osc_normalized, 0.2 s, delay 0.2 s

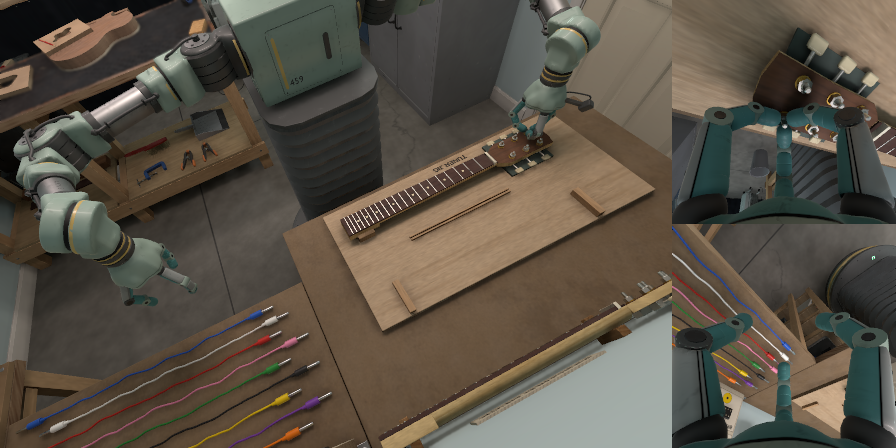R 420 -483 165, 0 0 -100, -36 93 0, 80, tips 0 -48 147, 42 24 147, -42 24 147. L 387 476 49, 4 -11 -99, 84 -54 10, 9, tips 0 12 132, 11 -6 132, -11 -6 132. Base. Camera 825 -177 739, -53 9 -84, 41 90 -16

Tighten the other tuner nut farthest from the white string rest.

[0.000, 0.000, 0.000, 0.000, 0.000, 0.000, -0.12, 0.000, 0.000, 0.000, 0.000, 0.000, 0.000, 0.000, 0.000, 0.000, -0.001, -0.004, -0.002, 0.000, -0.002, -0.063, 1.00, 0.000, -0.006, 0.000, -0.007, 0.006, -0.007, 0.015, 0.004, -0.010, 0.000, 0.000, 0.000]
